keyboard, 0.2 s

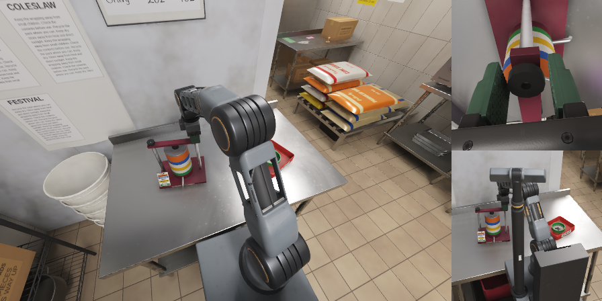R -134 498 522, 0 100 0, 25 0 -97, 40. Base. Head -18 48. Camera 747, 0 75 66, 100 0 0

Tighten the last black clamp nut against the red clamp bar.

> d1 q24
